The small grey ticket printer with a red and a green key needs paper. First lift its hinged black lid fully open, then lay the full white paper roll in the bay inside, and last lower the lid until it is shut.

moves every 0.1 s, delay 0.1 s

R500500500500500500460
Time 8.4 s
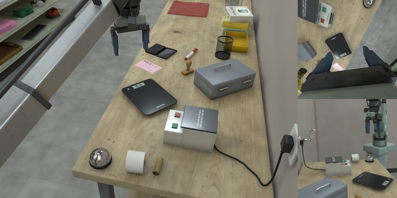C539 R487618460500600500406500467094e474570441

R500500500501500499460
R501501500503500498460
R503503497503501496500
R506507494501503495500
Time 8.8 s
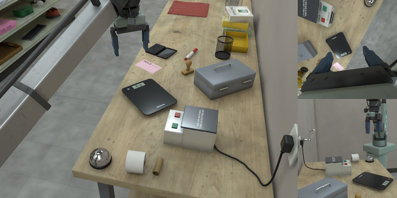C539 R487618460503600503405504468084e473571440

R512514489498506492460
R520522484495510489461
R525528479495512487500
R526528479496512485500
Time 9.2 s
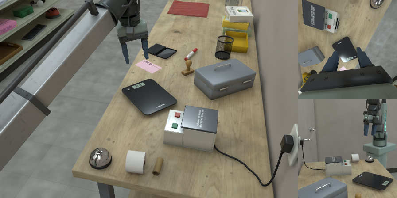C539 R493625455514599498404514477053e472576438

R526527479498511484500
R526526481499511483500
R527526482500511483500
R527526483501511483500
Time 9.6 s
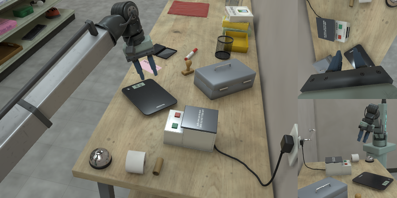C539 R504636447535593492407535492036e470589433

R528526483501510483500
R528525484502510483500
R527523486502509484500
R525521487502508485500
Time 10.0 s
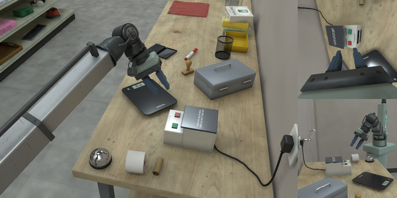C539 R515646440555583487417556506036e470604429

R521517489502507487500
R518514491502505490500
R512510494502503493500
R508507497501502495500
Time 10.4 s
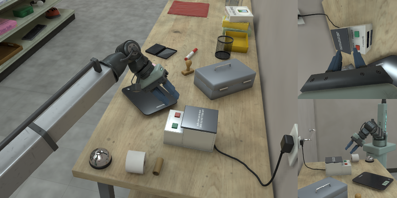C539 R524653436566573484428568515036e471616426

R503503499
R502501500500501499500
hold
R500500500
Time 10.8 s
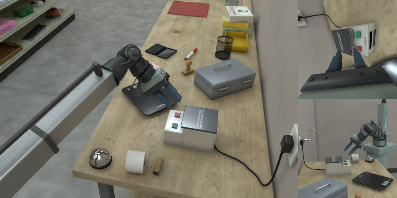C539 R526654436569571483431571517036e471619425

hold
R502504498
R507510496
R513517494
R517522492500501500500
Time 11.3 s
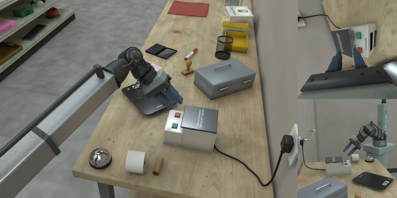C539 R527657434569571483431571517036e472621425

R519523492
R519520493
R515515496
R513510497
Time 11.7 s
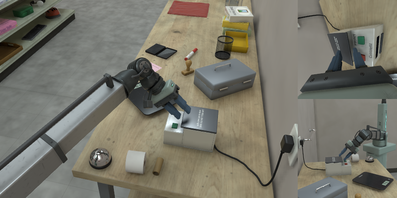C539 R535666432569571483431571517036e480630422

R509503497
R505497498
R501492499
R501488500
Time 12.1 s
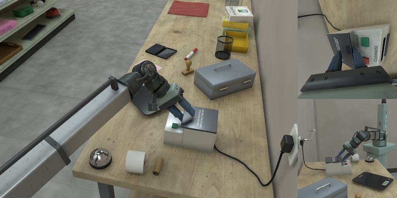C539 R538666431568571483431571517037e483630422

R502482500500500501500
R504479499501500503500
R507474498502500505500
R512470497502500508500
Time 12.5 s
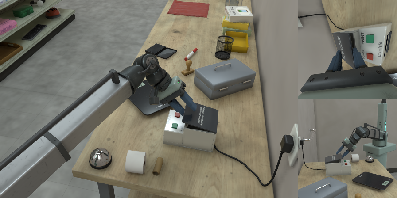C539 R539659431567573483429569518036e484624422

R517470496502500509500
R523469495502500510500
R527473493503500510500
R531476492503500511500
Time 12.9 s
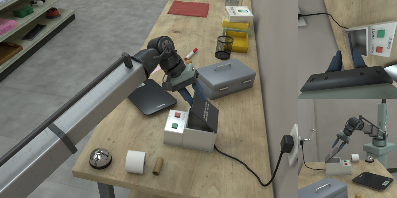C539 R548645429555582486420557520036e499605419

R534481491503500511500
R536485491502500510500
R535490491502500509500
R532496492503500509500
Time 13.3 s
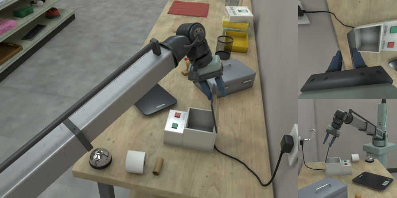C539 R562639425542590489413544522036e520595415

R528500493503500508500
R522502493502500507500
R515503496
R511502497500500502500
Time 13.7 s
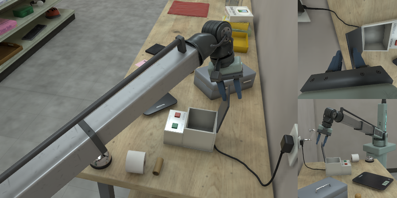C539 R571639423534594492409535523036e531593413

R505501499
hold
hold
R500493500500500500500
R498486500500500501500
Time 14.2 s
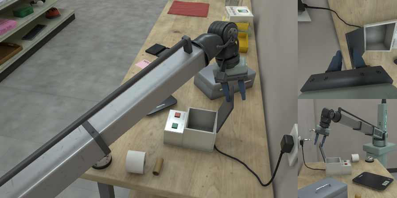C539 R572640422532594492408533523036e535592412

R491477499501500503500
R482475497501500505500
R468482490501499505500
R456494485501499505540
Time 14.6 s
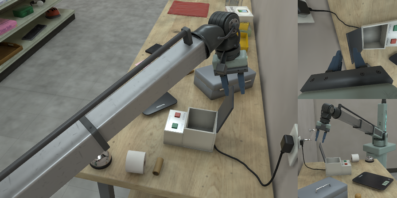C539 R569632422529596493407530523036e534585411

R447504480501499505540
R444508479501499505540
R445512479501498505540
R444515479501498506533
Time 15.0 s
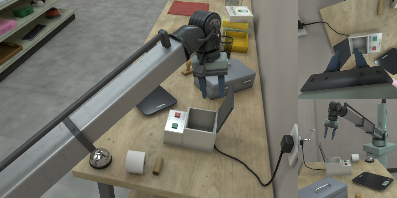C539 R546632413522598495405522521051e513586400

R446518480501498506500
R445519481501498506500
R446521482501499505500
R446522481501499505500
